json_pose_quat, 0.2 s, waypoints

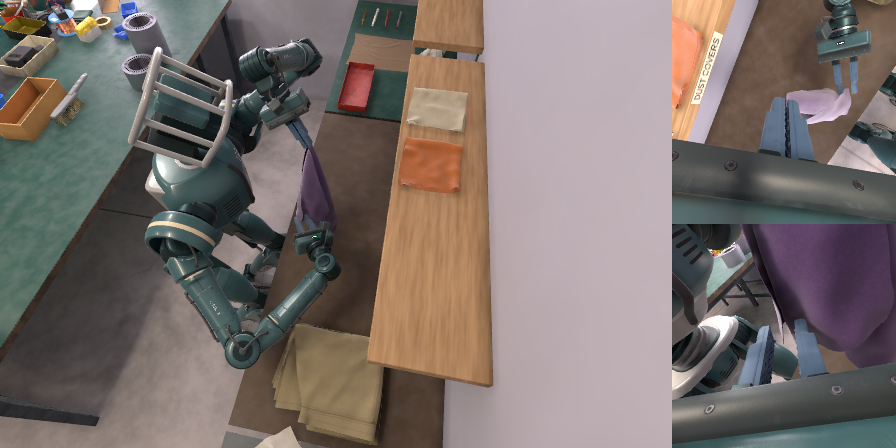R 316 -20 955, -55 80 -24, 84 52 -17, 22. L 339 31 1250, 51 -21 -83, -85 -22 -47, 2. Base. Camera 524 -611 1929, -9 52 -85, 99 17 0
{"right": {"position": [0.316, -0.020, 0.955], "rotation": [0.570, -0.428, -0.659, -0.239], "gripper": 0.022}, "left": {"position": [0.339, 0.031, 1.250], "rotation": [0.091, -0.729, 0.620, -0.275], "gripper": 0.002}, "base": [0.000, 0.000, 0.000]}

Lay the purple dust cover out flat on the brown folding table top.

{"right": {"position": [0.317, -0.020, 0.955], "rotation": [0.570, -0.428, -0.659, -0.240]}, "left": {"gripper": 0.004}}
